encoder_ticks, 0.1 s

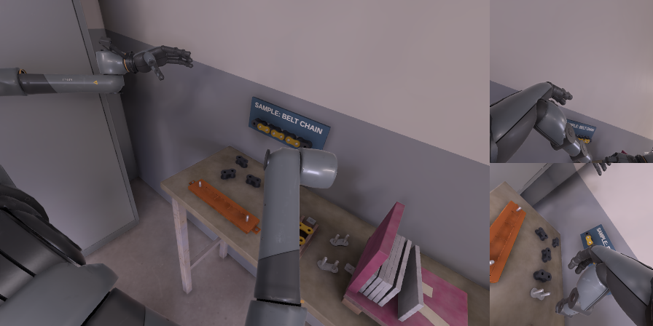R joints 11 57 0 116 68 -61 -33, 601 -322 151, 42 -9 -91, 58 79 19, 66, tips 17 5 124, 27 87 125, 6 88 125, -13 40 67. L joints 46 73 -47 97 8 27 139, 628 126 365, -3 -98 -19, -92 10 -39, 96, tips 17 13 122, 29 -106 123, 6 -107 125, -18 -107 121. Torso joints 648. Base. Camera 92 -439 568, 72 36 -60, 52 -85 10
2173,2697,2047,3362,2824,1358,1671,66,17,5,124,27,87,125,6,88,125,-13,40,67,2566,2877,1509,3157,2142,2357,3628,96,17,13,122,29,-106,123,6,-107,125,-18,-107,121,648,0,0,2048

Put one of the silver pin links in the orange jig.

2187,2689,2029,3336,2820,1368,1656,46,17,15,124,26,75,125,6,76,125,-13,40,67,2566,2876,1509,3157,2142,2357,3628,96,17,13,122,29,-106,124,6,-107,125,-18,-107,121,648,0,0,2048
